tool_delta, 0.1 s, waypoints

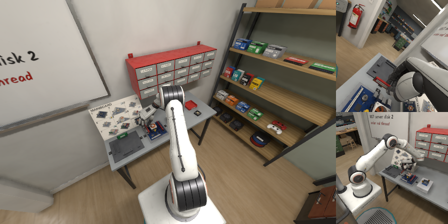R -189 767 614, -17 98 -9, -83 -19 -53, 2, tips 22 56 176, 34 79 178, 9 79 177, -14 60 80, -31 59 72. Base. Camera 881, 0 70 72, 100 0 0

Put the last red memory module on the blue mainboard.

R500400482498501499498t502518493i498491497m499493497r500500500l501500500 B500499500
